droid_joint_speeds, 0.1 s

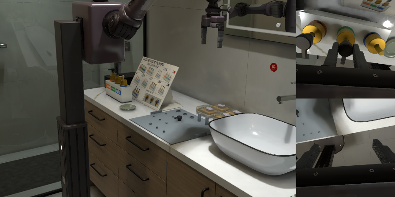R joints -22 139 31 102 -78 43 130, 461 -316 499, 0 0 -100, 0 -100 0, 110. L joints 73 86 -94 72 -70 5 -91, 371 614 190, 0 -1 -100, 19 -98 1, 28. Torso joints 884. Base. Camera -518 -1685 746, 42 86 -29, 90 -44 0

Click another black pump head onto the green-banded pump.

[-0.01, 0.00, 0.00, 0.00, 0.01, 0.00, 0.00, 0.00, -0.01, -0.01, 0.00, -0.01, 0.01, 0.00, 0.00, 0.83, 0.002, 0.000, 0.000, 0.00]
